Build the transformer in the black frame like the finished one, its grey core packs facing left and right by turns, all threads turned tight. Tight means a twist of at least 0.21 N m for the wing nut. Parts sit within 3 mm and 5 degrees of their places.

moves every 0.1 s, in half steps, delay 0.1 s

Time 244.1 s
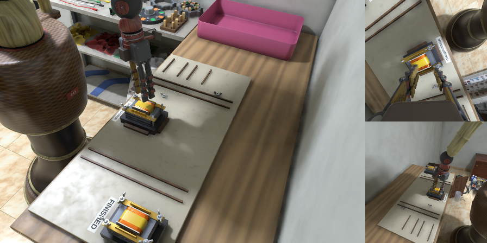C546 R468641424509599490435514575045e407485449

R453500498
R470508499
R491514501
R513510513
R530502523
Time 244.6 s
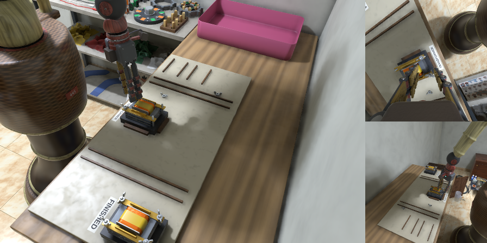C546 R459643424510599490435514575045e403484449

R538496525
R542494515
R535496495
R524496479
R506498474
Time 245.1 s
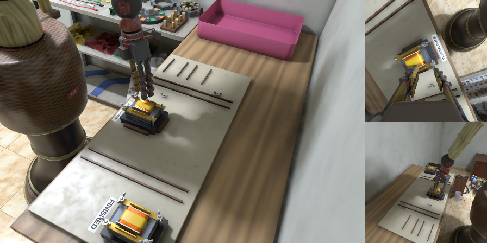C546 R468643428509599489435514575045e408486450

R493494476
R490488485
R489480495
R477484501
R461492502
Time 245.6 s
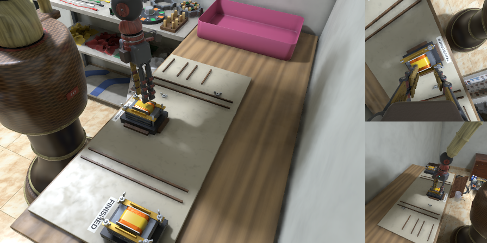C546 R469642424510599490435514575045e407485449

R452498501
R454500500
R470508499
R491514501
R513510513
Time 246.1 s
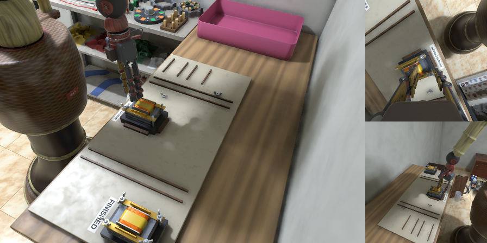C546 R459642424510599490435514575045e402483449

R528502524
R538496525
R542496515
R535496495
R524496479
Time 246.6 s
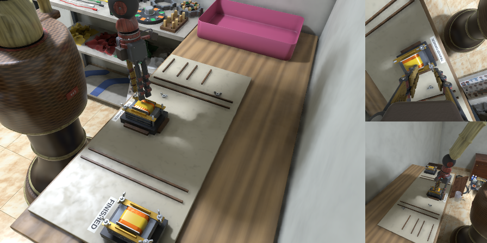C546 R466644429509599489435514575045e407486451

R508496473
R493494476
R490488485
R492480496
R496484501
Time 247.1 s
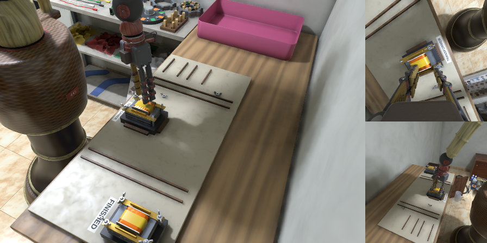C546 R469643424509599490435514575045e408486448

hold
hold
hold
R499484498
R500470500500496500471
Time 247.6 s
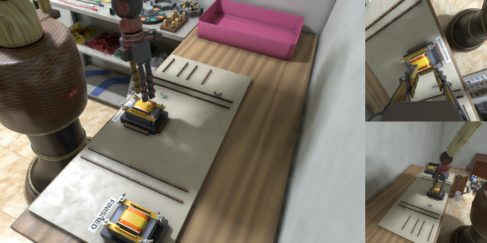C546 R469641424509599490435514575045e407485449

R514470507499482503500
R532480515499466506500
R556490522497444507500
R572496528497428509500
R580496533498418511500
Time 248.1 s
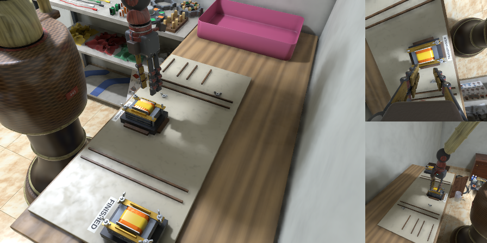C546 R476636427509599490418512556038e409484450

R581496534498414508500
R581496534500414507500
R580496536500414507500
R581494534500412507500
R584496535499412506500
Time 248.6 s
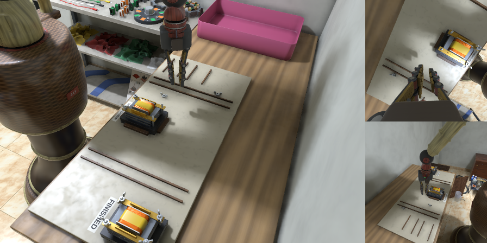C546 R499636436505600494402504481016e424491453

R583496533501412504500
R581496534502414506500
R583494533502414503500
R580496533502414503500
R571498529504424502500
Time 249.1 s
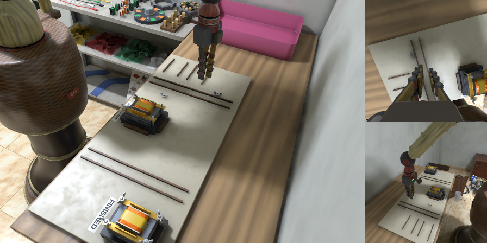C546 R522636446501600498447499415016e439501456

R558504526503436501500
R537524516502458499500
R518544509502476499500
R506556501
R499556498
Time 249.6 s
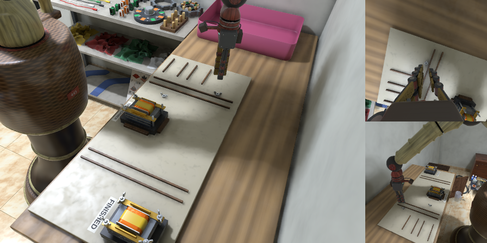C546 R536642452499600500494500400016e450512458

R496544498
R497526499
R497510499
hold
hold
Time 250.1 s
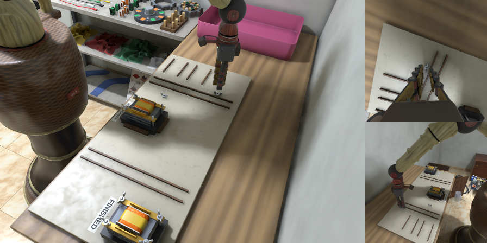C546 R537652452500600500495500400016e453518457

hold
hold
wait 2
R497496499500510500500
R497496499500520500500
R496498498500528500500
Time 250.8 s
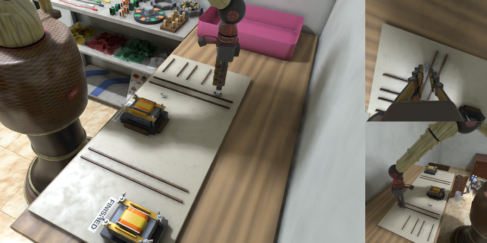C546 R537652452500600500492500400016e453518457

R498502497500532500500
R498514497500524500500
R497524499
R497526499
R497518499
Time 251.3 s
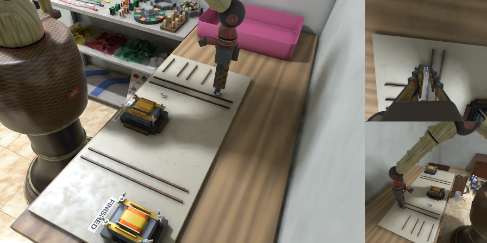C546 R536656451500600500472500404016e454521457

R497508499
R497498499
hold
R497494499500500500484
hold
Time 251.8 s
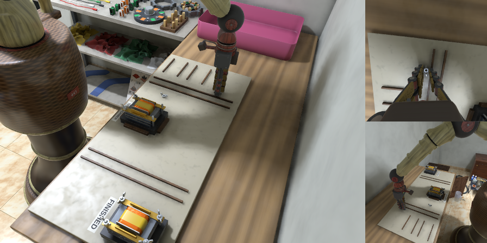C546 R537659451500600500472500404016e455522457

hold
hold
hold
hold
hold
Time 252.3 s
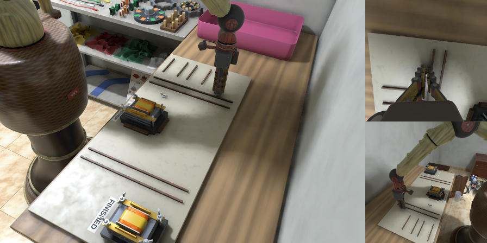C546 R537659451500600500472500404002e455522457

hold
hold
hold
R496482498
R496464498
R497438499
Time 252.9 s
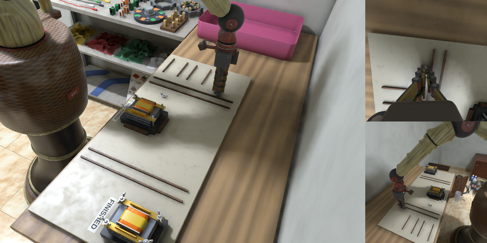C546 R536658451500600500472500404002e455522457

R494424499
R488424493500496500500
R475440485500488500500
R457462471500476500500
R439478459500464500500
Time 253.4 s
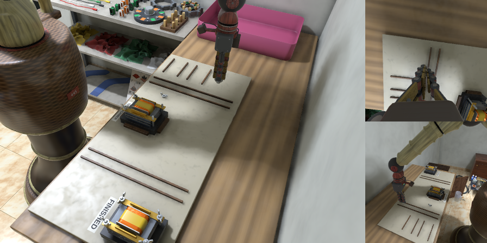C546 R534641450501600500476500403002e448510457

R422486449500454500500
R412486441498448501500
R406486440498446501500
R406486440498446501500
R406486440499444503500
